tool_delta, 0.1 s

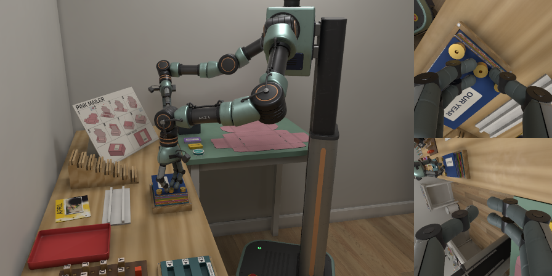R -181 452 1706, 12 63 -77, -9 78 62, 10, tips 0 -14 146, 12 13 146, -12 13 146. L -125 575 1166, 0 100 0, -63 0 -78, 16, tips 0 17 146, 12 -16 146, -12 -17 146. Base. Camera 668, 0 33 94, 100 1 0

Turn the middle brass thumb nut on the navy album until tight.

R500500500500500500499t500500500i500500500m500500500 L501500500500500440503t500502500i500498500m500499500 B500500500
